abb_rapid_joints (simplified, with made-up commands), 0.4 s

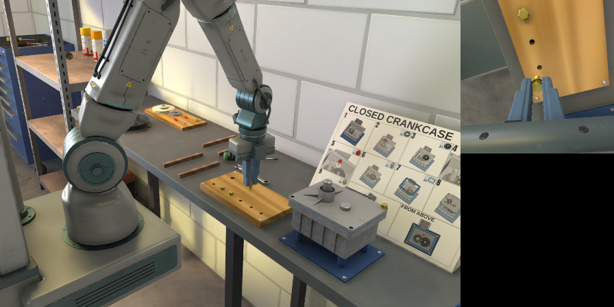R joints 21 21 15 128 -10 32 -75, 443 -49 103, 0 1 -100, 97 -23 0, 11. Torso joints 552. Base. Camera -214 -694 582, 61 68 -40, 75 -66 2
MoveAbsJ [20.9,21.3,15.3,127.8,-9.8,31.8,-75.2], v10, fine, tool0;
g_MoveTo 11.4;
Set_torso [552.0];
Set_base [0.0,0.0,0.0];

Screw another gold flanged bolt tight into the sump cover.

MoveAbsJ [40.2,16.6,23.8,122.8,-9.5,42.5,-120.1], v300, fine, tool0;
g_MoveTo 7.5;
